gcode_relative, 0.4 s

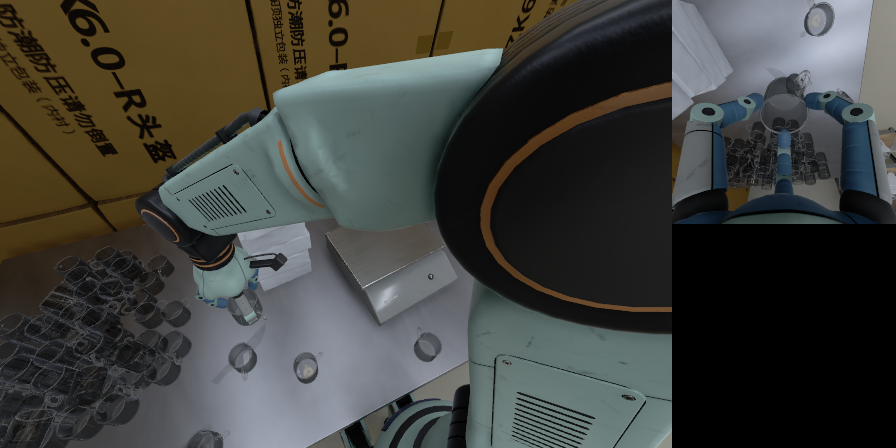R 324 266 1048, 1 1 -100, -72 70 0, 53, tips 0 -34 146, 30 17 146, -30 17 146. Base. Head -22 47. Camera 47 180 1505, 63 -26 -73, -38 -93 0

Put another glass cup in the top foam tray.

G91 G1 X-39.5 Y-99.9 Z2.7 A-0.3 B0.3 C-34.3 S37.8
